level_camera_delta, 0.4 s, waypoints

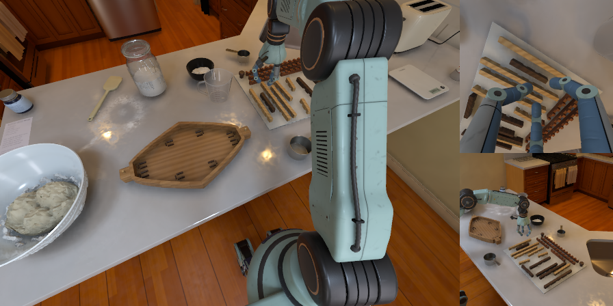R 151 469 623, 1 100 -1, -40 1 92, 37, tips 0 -15 146, 28 16 147, -28 16 147. Base. Camera 596, 0 86 52, 100 0 0

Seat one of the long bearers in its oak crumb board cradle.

R466551551501519500500t500500500i501500500m500500500
